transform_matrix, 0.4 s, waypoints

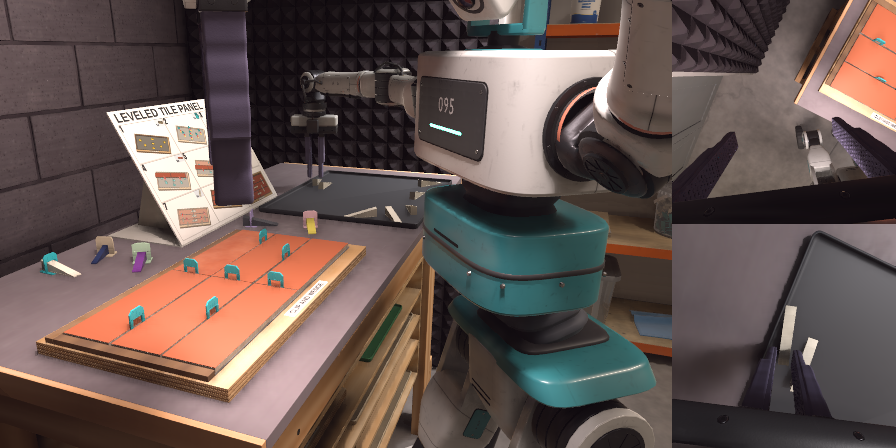R 162 -819 939, 0 0 -100, -93 36 0, 21. L 458 267 1193, 0 0 -100, 0 -100 0, 128. Base. Camera 475 686 1277, -23 -92 -31, -97 24 -1
right matrix: -0.361 -0.933 0.002 0.162 -0.933 0.361 0.000 -0.819 -0.001 -0.002 -1.000 0.939; gripper: 0.021
left matrix: 1.000 0.002 0.001 0.458 0.002 -1.000 0.000 0.267 0.001 0.000 -1.000 1.193; gripper: 0.128
base: 0.000 0.000 0.000

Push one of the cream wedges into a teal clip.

right matrix: -0.361 -0.933 0.003 0.162 -0.933 0.361 0.000 -0.819 -0.001 -0.003 -1.000 0.927
